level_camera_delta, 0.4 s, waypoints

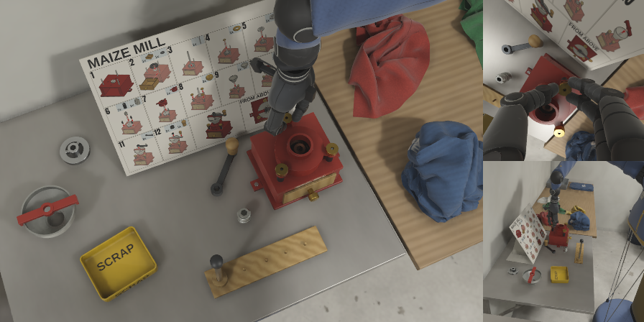R 83 1070 559, -1 100 0, 56 1 83, 13, tips 0 -19 176, 15 17 177, -15 15 176. Base. Camera 1213, -1 92 40, 100 1 0

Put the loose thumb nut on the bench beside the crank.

R500499501500457500487t500511496i500491498m500494499 B500500500
